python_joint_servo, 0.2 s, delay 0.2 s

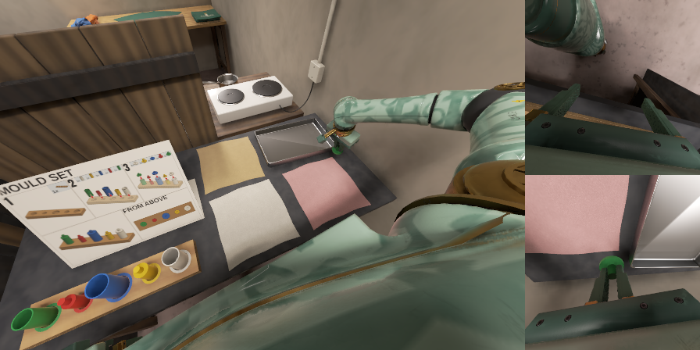R joints 72 74 -96 91 84 -80 134, 415 -546 102, 6 -33 -94, 99 13 1, 14. L joints -31 6 19 141 145 136 121, 171 327 65, 0 0 -100, 1 100 0, 110. Torso joints 381. Base. Head -28 55. Camera 115 -33 627, 50 -26 -82, -46 -89 0
right.servo_j([1.258, 1.295, -1.671, 1.596, 1.464, -1.391, 2.330])
right.gripper.move(0.014)
left.servo_j([-0.545, 0.105, 0.331, 2.465, 2.537, 2.380, 2.112])
left.gripper.move(0.110)
torso.move(0.381)
base.move(0.000, 0.000, 0.000)
head.move(-0.483, 0.964)

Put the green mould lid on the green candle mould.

right.servo_j([1.322, 1.260, -1.715, 1.882, 1.413, -1.515, 2.415])
right.gripper.move(0.000)
left.servo_j([-0.545, 0.104, 0.331, 2.463, 2.538, 2.378, 2.112])
